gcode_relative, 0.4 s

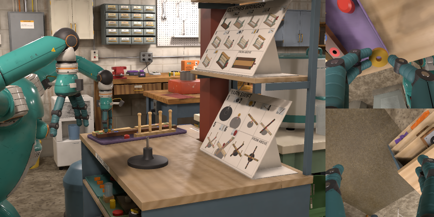R 288 -440 238, 0 -1 -100, 49 87 -1, 126, tips 0 -75 146, 12 74 147, -12 74 147. L 415 284 76, 1 0 -100, -19 -98 -1, 27, tips 0 23 145, 12 -21 146, -12 -22 146. Base. Camera 355 -1595 470, 17 97 -16, 99 -17 0

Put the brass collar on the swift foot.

T2 G91 G1 X30.3 Y-79.8 Z30.1 A0.1 B-0.1 C3.5 S12.6
